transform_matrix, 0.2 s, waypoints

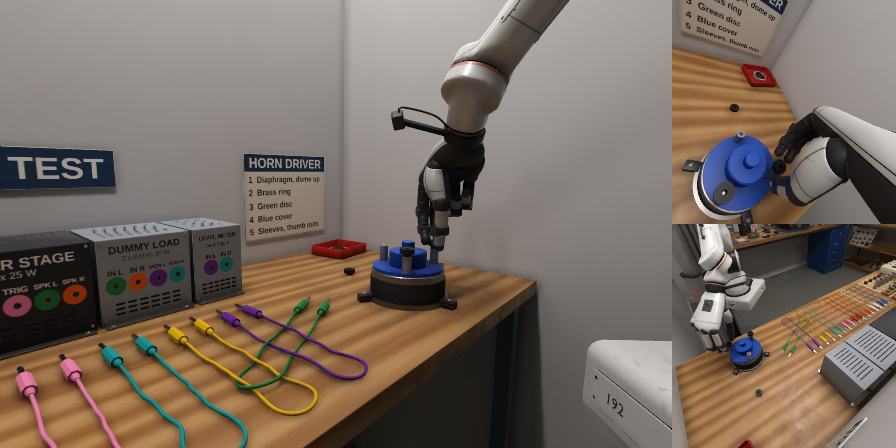R 260 -450 913, -1 1 -100, 1 -100 -1, 32, tips 21 40 177, 34 93 178, 9 93 178, -14 57 94, -30 55 85. Base. Camera 422 260 1038, 4 -99 -14, -100 -4 0
matrix: 1.000 0.007 -0.007 0.260 0.007 -1.000 0.006 -0.450 -0.006 -0.006 -1.000 0.913; gripper: 0.032; thumb: 0.021 0.040 0.177; index: 0.034 0.093 0.178; middle: 0.009 0.093 0.178; ring: -0.014 0.057 0.094; little: -0.030 0.055 0.085
base: 0.000 0.000 0.000

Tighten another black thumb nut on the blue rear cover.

matrix: 1.000 0.002 -0.002 0.260 0.002 -1.000 0.003 -0.451 -0.002 -0.003 -1.000 0.913; gripper: 0.029; thumb: 0.021 0.043 0.177; index: 0.034 0.091 0.178; middle: 0.009 0.090 0.178; ring: -0.014 0.057 0.093
